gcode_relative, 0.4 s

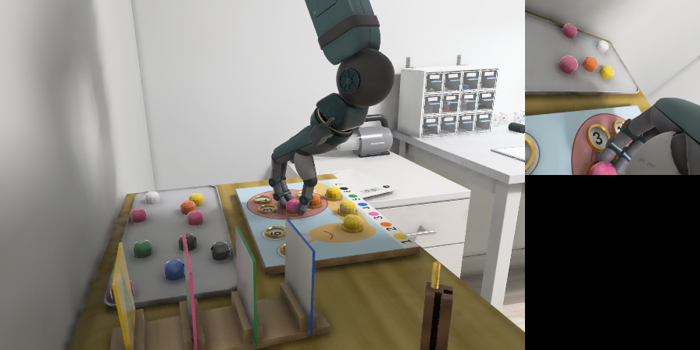R 322 -218 834, 2 -2 -100, 74 -67 2, 19, tips 15 30 124, 21 64 125, 3 63 125. Camera 323 413 1085, 7 -95 -30, -100 -7 -4

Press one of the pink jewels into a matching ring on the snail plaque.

G91 G1 X0.2 Y-0.4 Z-0.5 A0.0 B0.0 C0.0 S22.3
M100 (thumb) -1.1 -13.5 3.7
M100 (index) 0.4 9.8 2.4
M100 (middle) -0.1 6.6 1.9
